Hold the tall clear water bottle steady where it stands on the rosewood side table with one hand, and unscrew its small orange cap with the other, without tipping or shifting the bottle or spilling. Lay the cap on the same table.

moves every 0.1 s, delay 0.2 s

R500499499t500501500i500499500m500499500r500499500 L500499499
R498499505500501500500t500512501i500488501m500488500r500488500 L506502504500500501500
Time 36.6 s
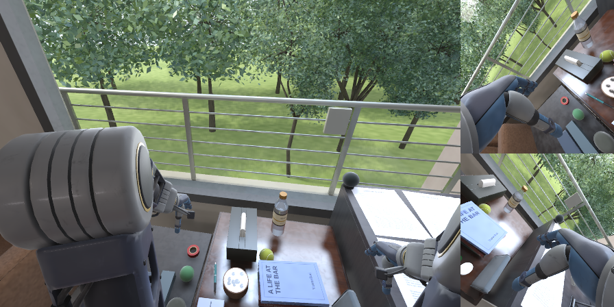C531 R592635328500600500517500598081t513490603i518589604m503590605r489590602e547530266 L459632370500600500483500402081t513510603i518411604m503411605r489410602e465531286

R495500515500503500500t500511501i500486501 L516508513501500502500
R491501526500504500500t500514501i500487501m500488500r500489500 L526514521501500503500
R489500534500505500500t500502500i500501500m500500499r500494500 L533517527501500503500
R488500537500506500500t500513500i500494500m500497500r500494500 L537519530501500503500
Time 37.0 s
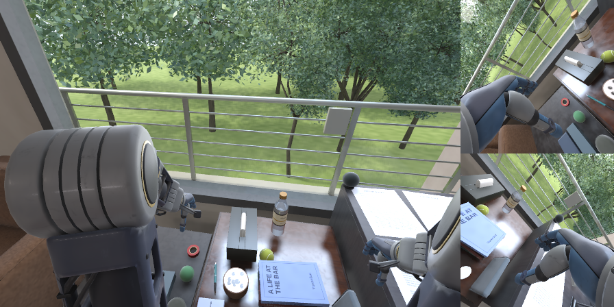C531 R591635332500600500520500598066t513500604i518577605m503579605r489579602e547530268 L464635374498600501483500402081t513510603i518411604m503411605r489410602e465531289

R487501537501507500500t500504500i500497500m500495500 L538520530501500503500
R487501537501507500500i500497500m500495501 L537519530501499500500
R488501538500507500500t500501500i500500499m500499500 L536519530502497495500
R487501538500507500500t501516498i500492499m500497499 L536519530502496491500
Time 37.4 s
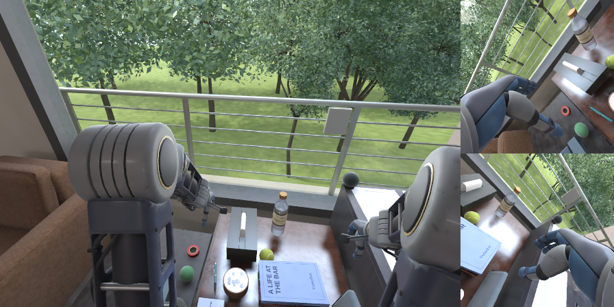C531 R585636348500600500529500596052t513509605i518572606m503575605r490573602e547531275 L479644386494600501483500402081t513510603i518411604m503411605r489410602e466537304

R487501538501507499500t500499500i500501500m500499500 L536519530502496489500
R488502538501507500500i500501500m500498500 L536521530502497488500e481533540
R488503538500507500500 L535522529502497487500e480538539
R488503537500508500500 L535522529502496486500e481542538
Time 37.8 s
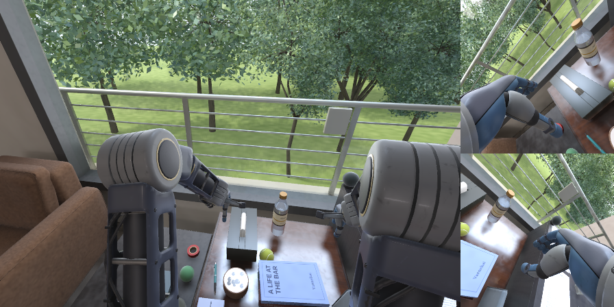C531 R580637365500600500539500592044t513514604i518570605m503572605r490573602e543535287 L495653399506600503488504401081t513510603i518411604m503411605r489410602e462547320

R488503537500508500500 L536522528502496485500
R488503537500508500500 L534522527502495484500
R487504537501508500500 L533523525502495483500
R487504537501509500500 L530522523502496482500
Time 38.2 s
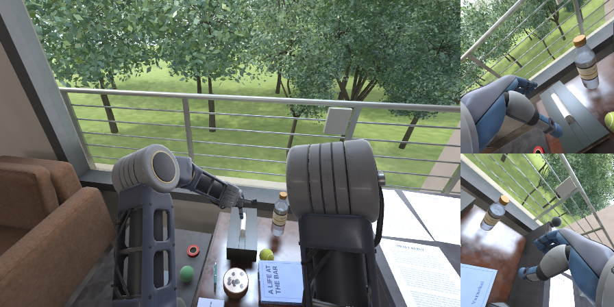C531 R576639381499600499549501587052t513507605i518572605m503572605r490573602e529543302 L511662412526596506495507400081t513510603i518411604m503411605r489410602e455564336

R488505537500509500500 L527521521502496482500
R488506537500510499500 L525520518501496482500
R489507537501510499500 L523519515501496482500
R488508537501510500500 L520517513501496481500e484566509
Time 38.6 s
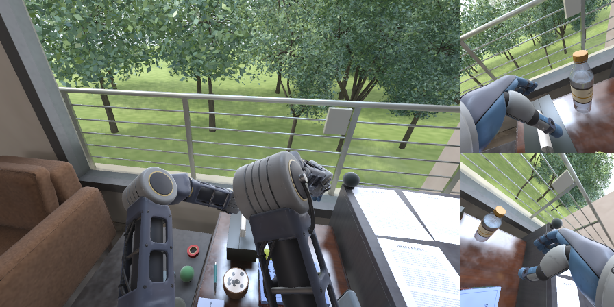C531 R571641397500600499560501580052t513507605i518572605m503572605r490573602e514557316 L524672422550586510504509401081t513510603i518411604m503411605r489410602e449587347

R489508536500511500500 L518516512501496481500e487567505
R488509536500511500500 L516516510501497482500e490567500
R488511536501512500500 L515516508501497482500e494565496
R489513535501513500500 L514515506500496481500
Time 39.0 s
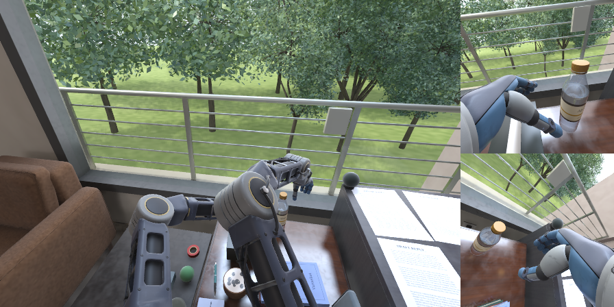C531 R566645413500600499571500570052t513507605i518572605m503572605r490573602e505576327 L534679428570570514512508401081t513510603i518411604m503411605r489410602e443613352

R490513534501514500500 L513513505500496481500
R491513530500513500500 L510513504500496483500
R492513525500512500500 L508512503500497485500
R494510518501509500500 L506508501501497488500
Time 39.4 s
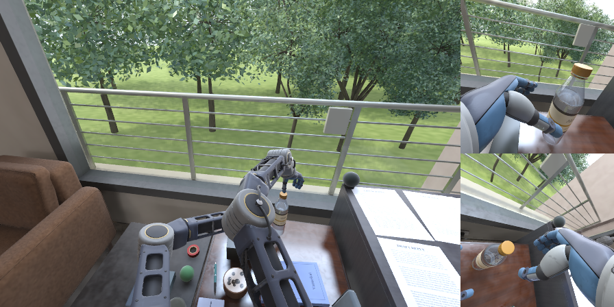C531 R561650428500600499583500555052t513507605i518572605m503572605r490573602e507595336 L540684431585549518519503402081t513510603i518411604m503411605r489410602e442639349

R496507511501506501500 L505505500501498491500e508526491
R498503505501504501500 L503503500500499495500
L501500499500500498500
L500499499
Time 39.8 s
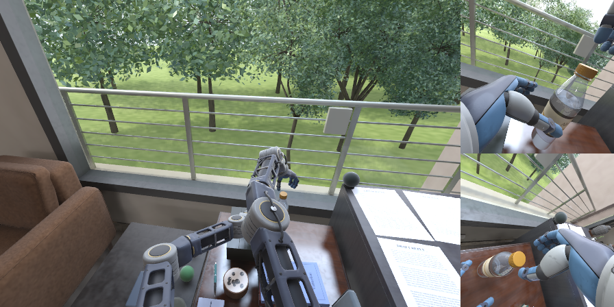C531 R559654435500600499590500544052t513507605i518572605m503572605r490573602e519607342 L542688432591535521522500403081t513510603i518411604m503411605r489410602e445656344

R500499499
hold
R500499499
L500499499
hold
R500498498 L500498498
hold
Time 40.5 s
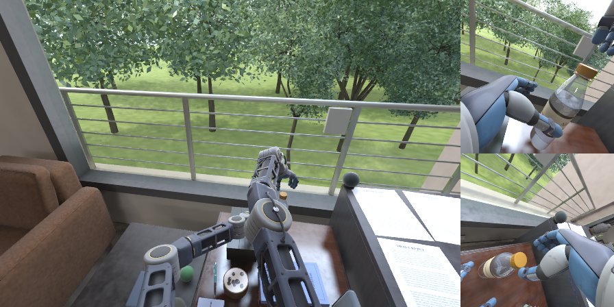C531 R559655436500600500590500544052t513507605i518572605m503572605r490573602e521608342 L542688432592534521522500403081t513510603i518411604m503411605r489410602e446657344

R500498498
hold
hold
R500504500 L509502502
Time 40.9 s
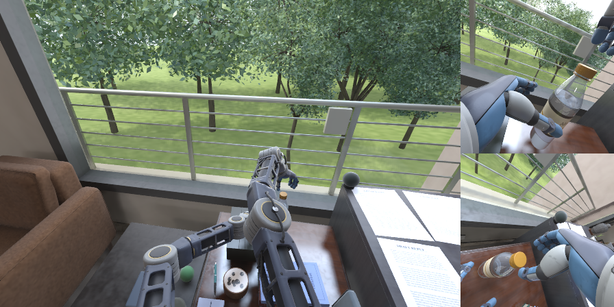C531 R559655436500600500590500544052t513507605i518572605m503572605r490573602e520608342 L542688432592534521522500403081t513510603i518411604m503411605r489410602e445657344

R500509500 L519505505e521499506
R501515500 L529509506e532498509
R500517499 L532509507e538501507
R501517499 L532510506
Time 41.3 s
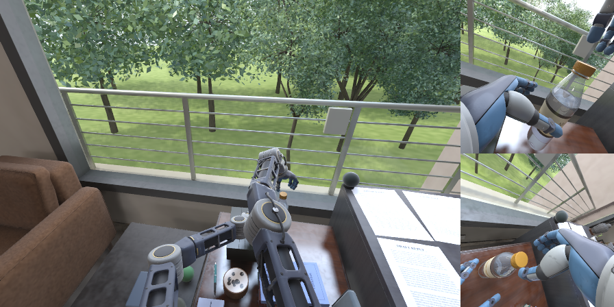C531 R559656436500600500590500544052t513507605i518572605m503572605r490573602e520609342 L545689433592534521522500403081t513510603i518411604m503411605r489410602e450657345

R500515499 L527509506
R500511499 L520507504
R500506498 L514503502
R500502498 L507501501
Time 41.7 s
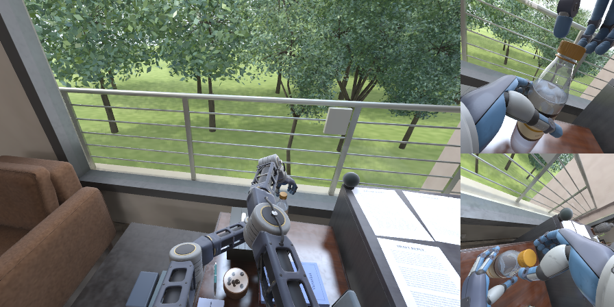C531 R559664436500600500590500544052t513507605i518572605m503572605r490573602e520613342 L557693436592534521522500403081t513510603i518411604m503411605r489410602e465658347

hold
hold
R500499499
hold
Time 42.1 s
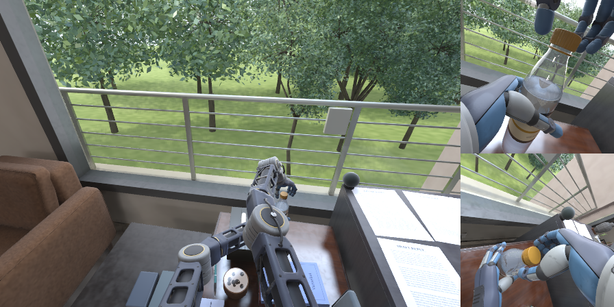C531 R559666436500600500590500544052t513507605i518572605m503572605r490573602e520614342 L562695437592534521522500403081t513511603i518411604m503411605r489410602e470659346

Rt500504500i500495500m500495500r500495500 L500499499m500505500r500505500
hold
Ri500495500m500495500r500495500 Lm500505500r500505500
Rt500504500i500495500m500495500r500495500 Lm500505500r500505500
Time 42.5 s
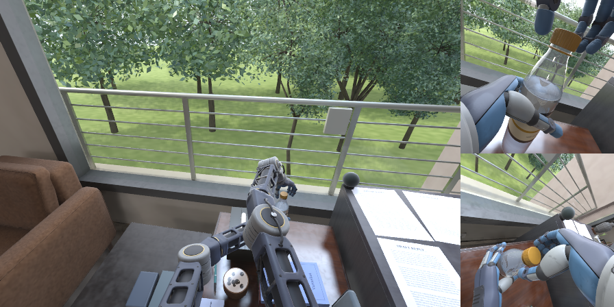C531 R559666436500600500590500544051t513508605i518571605m503571605r490572602e520614342 L562695437592534521522500403081t513511603i518411604m503411605r489411602e470659346

Rt500504500i500495500m500495500r500495500 Lm500505500r500505500
Rt500504500i500495500m500495500r500495500 Lm500505500r500505500
Rt500504500i500495500m500495500r500495500 Lm500505500r500505500
Rt500505500i500496500m500495500r500495500 Lm500505500r500505500
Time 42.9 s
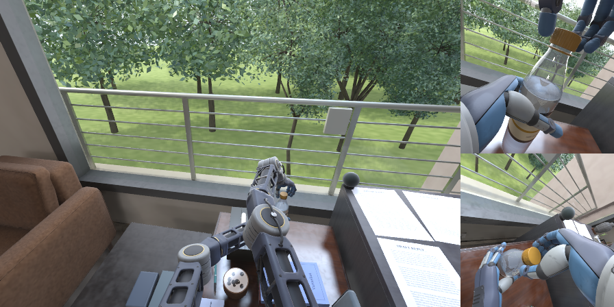C531 R559666436500600500590500544041t513512605i518565605m503565605r490566602e520614342 L562695437592534521522500403081t513511603i518411604m503417605r490417602e470659346

Rt500505500i500496500m500495500r500495500 Lm500505500r500505500
Rt500505500i500498500m500499500r500495500 Lm500505500r500505500
Rt500502500i500501500r500495500 Lm500505500r500505500
Rt501512497i500494498m500496498 Lm500505500r500505500
